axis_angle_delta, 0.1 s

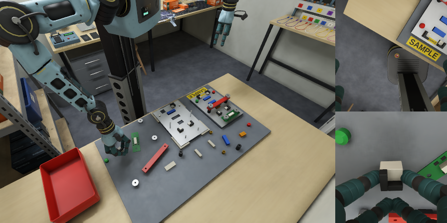R 218 -499 67, 26 -6 -96, 17 98 -1, 18, tips 18 -17 130, 19 18 130, -19 7 130, -19 -4 129. L 436 182 316, 0 0 -100, 0 -100 0, 112, tips 19 66 131, 19 -66 131, -19 -66 131, -19 66 131. Base. Camera 550 -733 716, -29 60 -75, 91 42 -1

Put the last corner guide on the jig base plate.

right position: 1.4 6.4 1.0; rotation: -0.06 -0.04 -1.00 25.1; gripper: 0.3; thumb: 0.0 1.1 -0.4; index: 0.0 -1.9 -0.8; middle: 0.0 -1.6 -0.8; ring: 0.0 1.5 -0.8
left position: 0.0 0.0 0.0; rotation: -0.60 -0.80 0.04 0.1
